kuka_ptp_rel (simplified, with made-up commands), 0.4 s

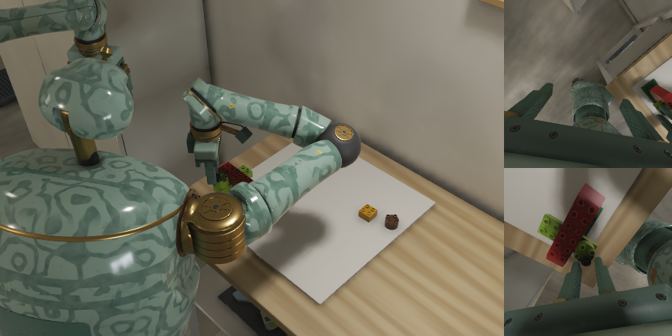R joints 108 39 -72 133 -124 130 127, 394 -138 901, 0 0 -100, -98 -20 0, 23. L joints 149 34 -100 105 164 -116 108, 467 134 1036, 0 0 -100, 0 -100 0, 110. Torso joints 155. Base. Camera -535 -511 1822, 71 21 -67, 25 -97 -4

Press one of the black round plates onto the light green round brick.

R: PTP_REL {A1 0.22, A2 0.16, A3 0.12, A4 -0.16, A5 0.22, A6 0.11, A7 -0.32}
R: GRIP(29.6)
